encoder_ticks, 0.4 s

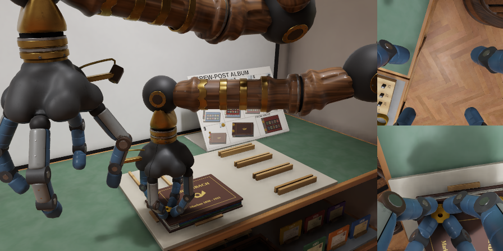R joints -32 21 -23 69 8 -89 107, 492 202 56, -1 0 -100, 58 -81 0, 17, tips 0 -18 178, 19 0 177, 0 18 177, -18 0 178. L joints -47 51 117 136 -45 -102 -28, 347 429 269, 0 -1 -100, -43 -90 1, 114, tips 0 67 179, 66 0 179, 0 -66 179, -66 0 179. Torso joints 556. Base. Camera -116 474 506, 82 -45 -34, -49 -87 -2
1685,2285,1791,2838,2138,1036,3268,17,0,-18,178,19,0,177,0,18,177,-18,0,178,1510,2633,3377,3590,1532,890,1726,114,0,67,179,66,0,179,0,-66,179,-66,0,179,556,0,0,2048

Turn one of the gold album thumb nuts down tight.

1633,2279,1867,2842,2108,1030,3679,19,0,-20,178,21,0,177,0,20,177,-19,0,178,1510,2633,3377,3590,1532,890,1726,114,0,67,179,67,0,179,0,-66,179,-66,0,179,556,0,0,2048
